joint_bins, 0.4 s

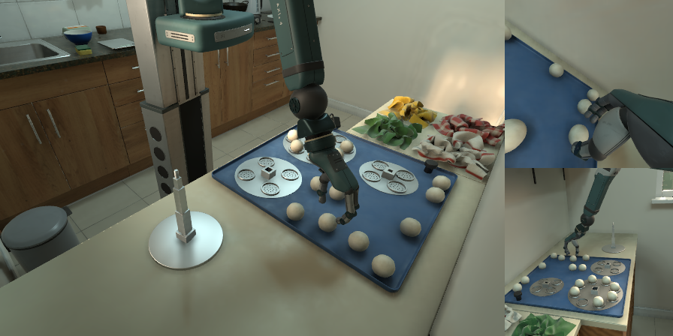R joints 27 65 87 -9 0, 628 -278 60, -1 1 -100, 89 -46 -1, 49, tips 15 15 124, 22 79 126, 4 79 125. Torso joints 827. Base. Camera 701 -770 494, -40 70 -59, 85 52 3

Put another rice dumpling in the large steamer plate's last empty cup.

130 132 122 129 128 131 128 128 128 128 128 128 128 128 128 128 128 128 128
